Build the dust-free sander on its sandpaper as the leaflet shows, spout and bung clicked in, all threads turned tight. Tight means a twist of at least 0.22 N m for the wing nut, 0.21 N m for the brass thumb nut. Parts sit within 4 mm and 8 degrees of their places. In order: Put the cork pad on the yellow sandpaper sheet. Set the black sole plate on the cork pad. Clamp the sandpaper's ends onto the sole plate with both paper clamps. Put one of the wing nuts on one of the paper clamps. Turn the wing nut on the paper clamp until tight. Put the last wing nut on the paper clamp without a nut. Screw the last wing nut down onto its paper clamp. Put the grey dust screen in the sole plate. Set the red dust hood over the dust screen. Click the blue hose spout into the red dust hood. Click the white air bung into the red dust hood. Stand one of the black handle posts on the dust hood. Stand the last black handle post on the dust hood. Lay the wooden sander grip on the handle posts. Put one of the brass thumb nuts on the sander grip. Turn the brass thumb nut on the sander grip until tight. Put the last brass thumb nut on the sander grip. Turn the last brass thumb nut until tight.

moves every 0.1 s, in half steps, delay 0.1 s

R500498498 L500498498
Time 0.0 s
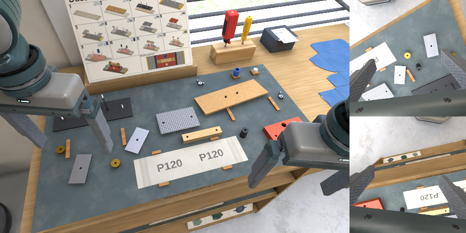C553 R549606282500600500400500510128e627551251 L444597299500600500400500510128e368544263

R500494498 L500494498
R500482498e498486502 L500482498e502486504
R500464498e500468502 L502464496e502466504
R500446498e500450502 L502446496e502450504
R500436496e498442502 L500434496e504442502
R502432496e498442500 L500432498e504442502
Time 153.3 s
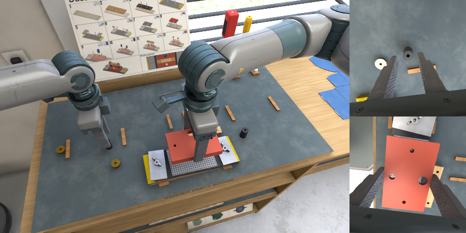C553 R507632320500600500477500597088e584568354 L440644332500600500477500597039e382558274

R502512499
R502528499e504510499
R502548499e504528495
R502560499e504538493
R502568499e505546491
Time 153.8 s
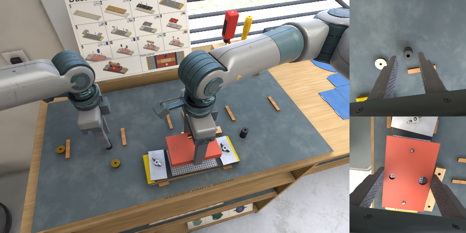C553 R507637320500600500477500597088e584570354 L440644332500600500477500597039e382558274

R502568499
R502552499
R502536499
R502518499
hold
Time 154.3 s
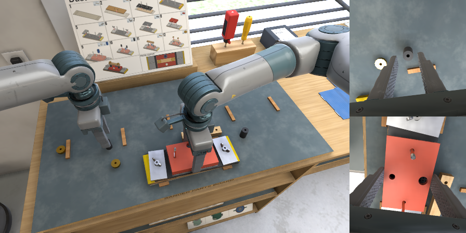C553 R507650320500600500477500597088e585578352 L440644332500600500477500597039e382558274

hold
hold
R502500499500500500516
hold
hold
hold
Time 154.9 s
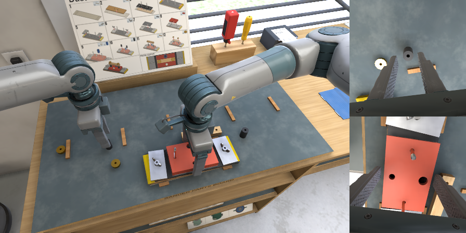C553 R507650320500600500477500597104e585579352 L440644332500600500477500597039e382558274

R501496498
R501484498
R502466499
R504434501
R507406506500500500496
R516384525
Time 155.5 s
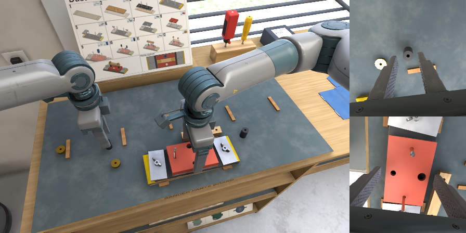C553 R507643321500600500477500597103e585576353 L440644332500600500477500597039e382558274

R532384550500500500492
R550414589
R567452618500500500492
R579492640
R583516648500500500491
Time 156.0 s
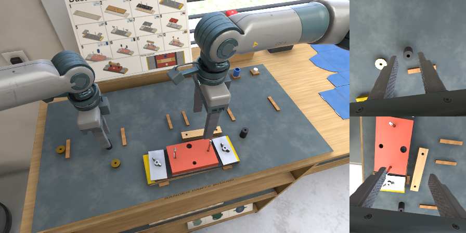C553 R515625337500600500477500597084e596562355 L440644332500600500477500597039e382558274

R584528652e585504484
R583532650502500499492e573500485
R582534652
R585534650502500499492
R584536652 L501498498
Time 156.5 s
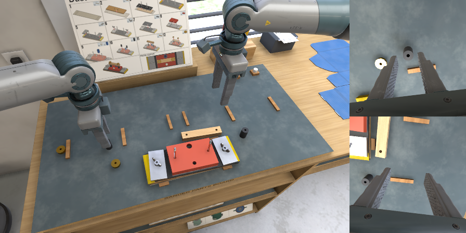C553 R533631369500600499477501597058e615562352 L441644332500600500477500597039e382558274

R584536652502500501491
R582536652
R581534649504500501495
R575530635
R563526617
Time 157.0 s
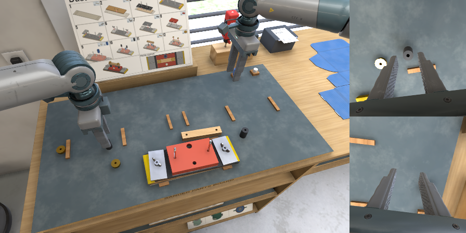C553 R550639402500600499477501597045e618565350 L441644332500600500477500597039e382558274

R547520586
R531512559
R515506529
R505502512502500499497
hold
